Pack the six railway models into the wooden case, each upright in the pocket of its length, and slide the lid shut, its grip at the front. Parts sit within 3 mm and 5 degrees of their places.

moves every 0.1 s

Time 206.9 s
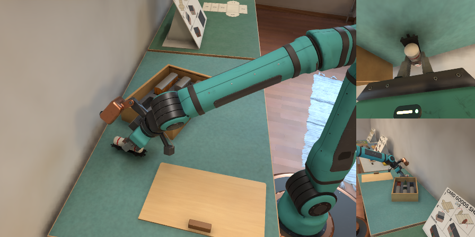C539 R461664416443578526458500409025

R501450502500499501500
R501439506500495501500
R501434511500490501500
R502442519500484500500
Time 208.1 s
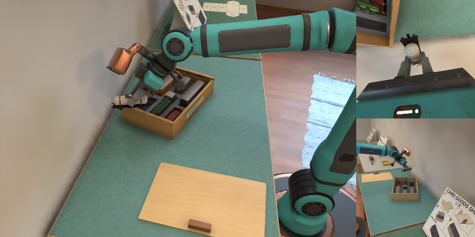C539 R463636436438578492513500401025

R505498531500474500500
R506498531500474500500
R506497531500474500500
R506498531500474500500
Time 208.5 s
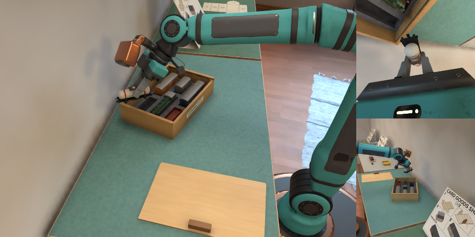C539 R465635445443578474541500409025

R506498531500474500500
R506498531500474500500
R507498531500473500500
R507499531500473500500
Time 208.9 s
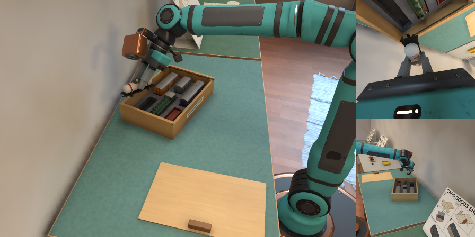C539 R466635455452578459565500424025

R508502531500474499500
R507511529500476499500
R507521526500479499500
R505527518500485499500
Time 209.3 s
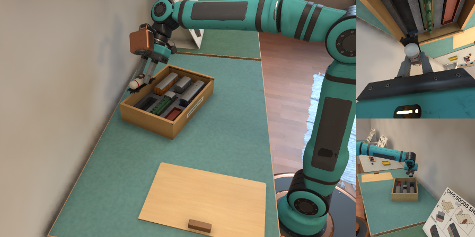C539 R469637465465578448583500444025

R503529509
R502521502
R501513499
hold
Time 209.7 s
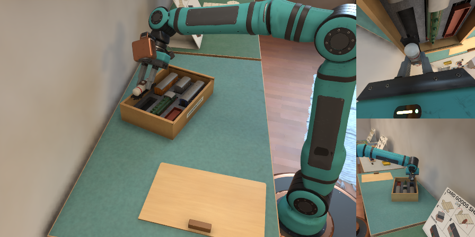C539 R469645467469578445587499450025

hold
hold
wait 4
R501499498
hold
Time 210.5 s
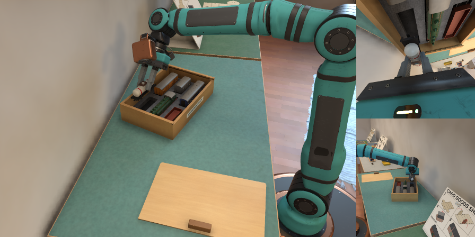C539 R469646467469578445587499450025

hold
hold
hold
R501508499
R501519499500500501500
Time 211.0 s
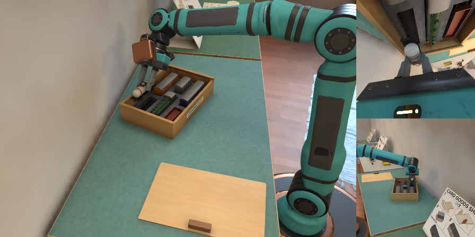C539 R469647467469578445587499450025

R500530499
R500534499
R501531499
R501525499
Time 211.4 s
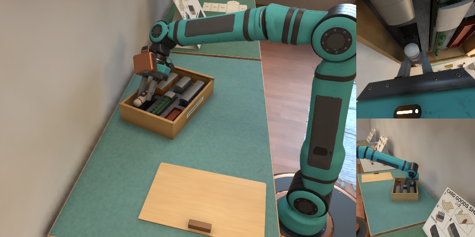C539 R469658467469578445587500450025

R501520499
R501516499
R501510499
hold
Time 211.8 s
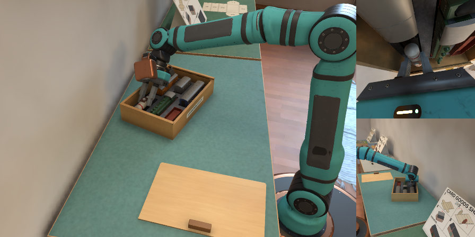C539 R469663467469578445587500450025

hold
hold
hold
hold
hold
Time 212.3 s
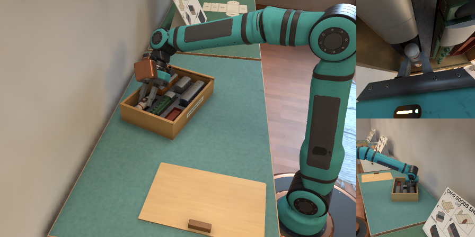C539 R469663467469578445587500450025

R501500499500500500510
R501500499500500500506
hold
hold
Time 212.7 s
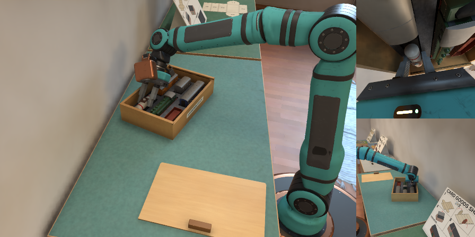C539 R469663467469578445587500450031

R500494499
R500486499
R500474499
R501461500
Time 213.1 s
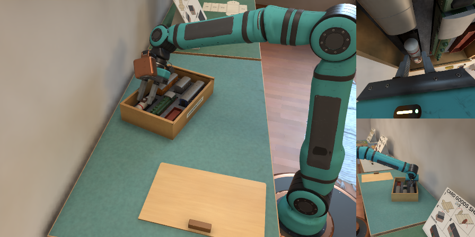C539 R469659467469578445587500450031

R503451495501502500500
R507445486501505500500
R513450471500509500500
R521463456500513500500
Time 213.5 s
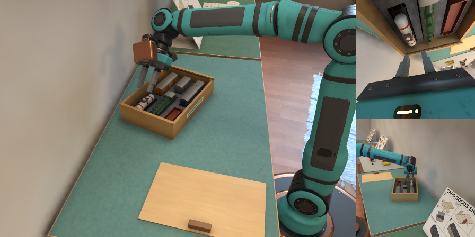C539 R471643462466578448584500445031

R526479445500516500507
R529492438500518500500
R530500437500519500500
R530504437500520500500
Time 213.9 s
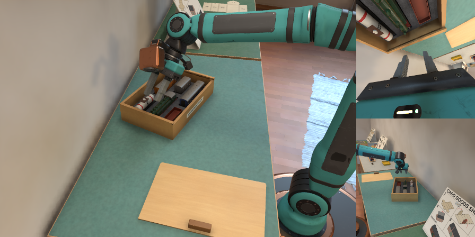C539 R479640443457579456571499430038

R530506437500520500500
R531506437500520501500
R531506437500520501500
R531505437500519501500
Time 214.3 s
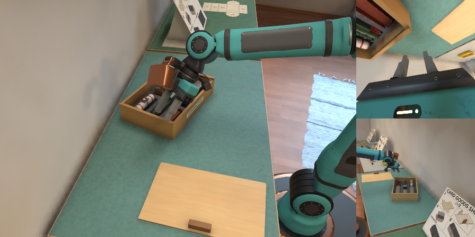C539 R488643423448579467554500416038

R531505438500519500500
R530505440500518500500
R529505442500518500500
R528505445500517500500
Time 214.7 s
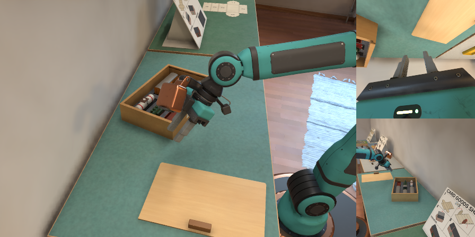C539 R497645404443579478535500406038

R527504446500517500500
R526504448500516500500
R526504449499516501500
R526504449499516501500
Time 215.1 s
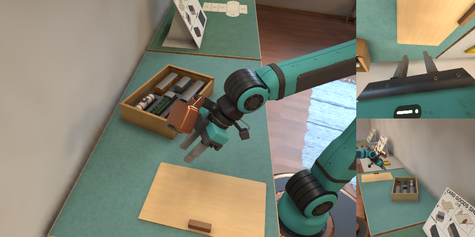C539 R505647387440579489518501402038

R526504449499516500500
R526505448499516500500
R527505447499516499500
R527506446500517500500
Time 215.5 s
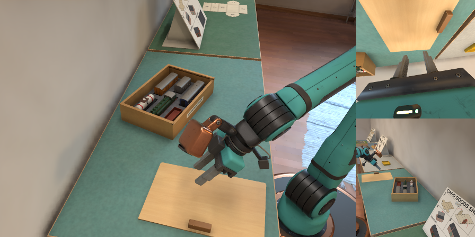C539 R513648371439579500500500400038

R527508444500518499500
R526511442500518499500
R520517447499517499500
R511522457499514500500
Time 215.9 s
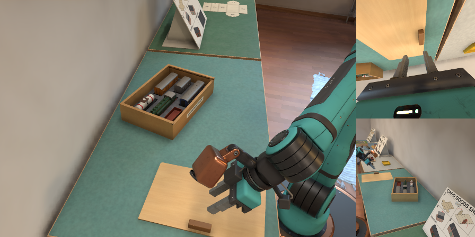C539 R520652353440579511481500402038

R502524473500510499500
R496521486500506499500
R495513495
hold
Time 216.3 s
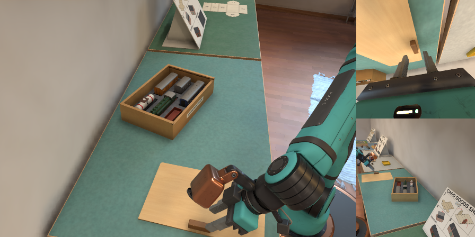C539 R518659348441579516474500403038

hold
R501500501
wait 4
R501499501
R501499502
hold
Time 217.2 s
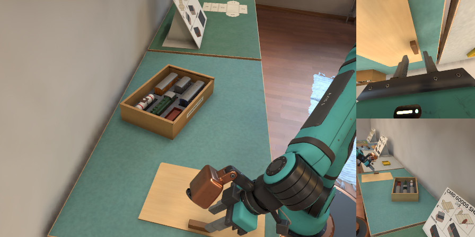C539 R518659348442580516474500403038

hold
hold
R497506502
R492513503
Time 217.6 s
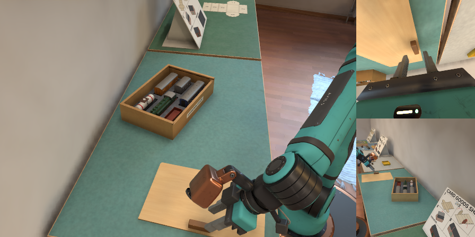C539 R518660349442580515474500403038

R488520504
R486523504
R488520504
R490516503
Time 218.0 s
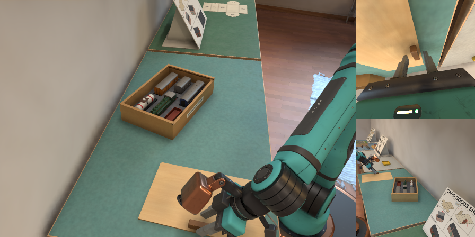C539 R513667350442580516474500403038

hold
R497504501
hold
R501499501500500501462
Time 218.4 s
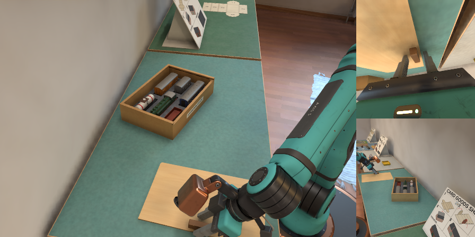C539 R512669350442580516474500403037

hold
hold
R501499500
hold
R501499500500500500500
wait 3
R501490500
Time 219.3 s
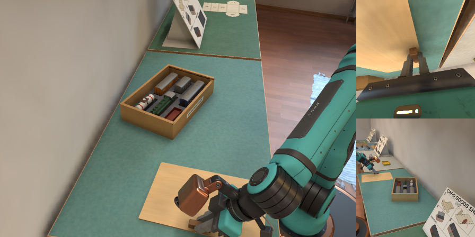C539 R512669350441579516474500403015

R501480501
R503465503500498500500
R507454507500497500500
R517449517500492500500
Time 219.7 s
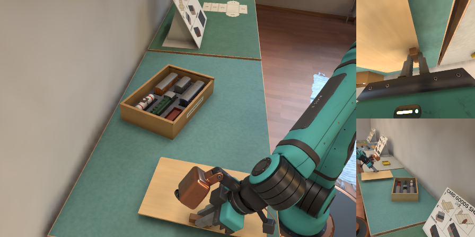C539 R513661351441580515476500403015

R527452528500488500500
R537465539501482501500
R543479546501479501500
R546491551501478500500
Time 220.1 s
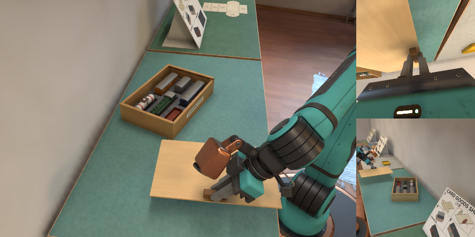C539 R522649361439579505492500400015

R545497553500477500500
R542499552500478500500
R538500549500478500500
R533500544501480500500
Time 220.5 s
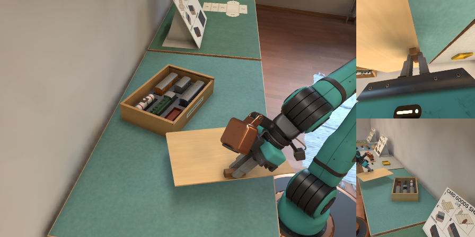C539 R536648377440579489517499402015

R528500539501483500500
R524500534501485500500
R521500532501486500500
R519500529501487501500
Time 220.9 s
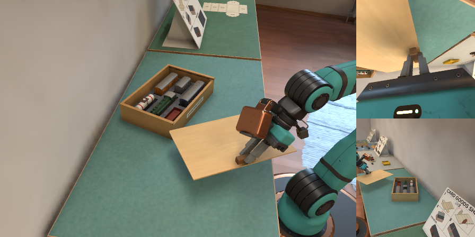C539 R545649389444580478535499406015

R517500526501489501500
R515500524501490501500
R514500524501490500500
R513500524501490500500
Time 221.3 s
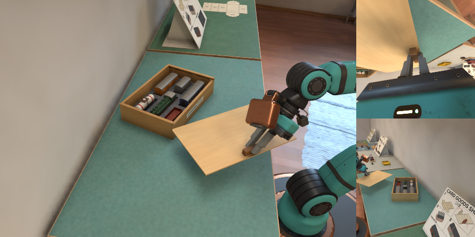C539 R550649397446579471547500412015

R513500524501490500500
R512501524501490500500
R512501524501490500500
R511501524501490500500
